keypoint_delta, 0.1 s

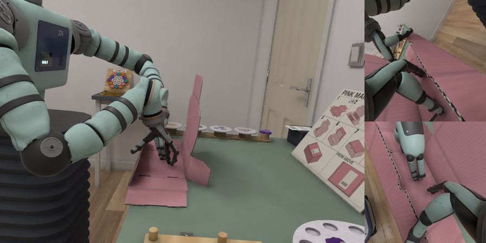R -64 286 760, -31 95 -9, 85 31 43, 81, tips 11 -28 92, 17 97 101, 3 100 99. L -43 305 877, 26 96 -1, -1 2 100, 77, tips 11 7 104, 14 -84 106, 3 -83 105. Base. Camera 1117, 2 21 98, 100 -8 0

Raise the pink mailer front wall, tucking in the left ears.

R482505508495495495499500482t499502499i500503497m500500500 L500508500499499506498500497t501501500i503499500m500500500 B500500500
